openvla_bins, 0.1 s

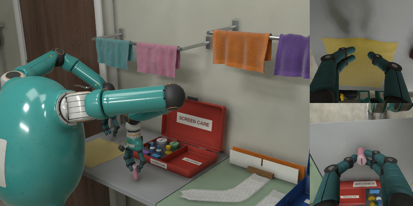R -82 278 1699, 4 95 31, -75 -18 64, 12, tips 0 -16 145, 12 14 147, -12 11 146. L -229 155 2073, 4 95 31, 74 18 -65, 29, tips 0 24 146, 12 -22 147, -12 -23 147. Base. Camera 846, -4 -95 -31

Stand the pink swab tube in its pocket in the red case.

128 115 126 128 128 128 0 128 128 128 128 128 128 128 128 128 128 128 128 128 128 128 59 128 128 128 128 128 128 128 128 128 128 128 128
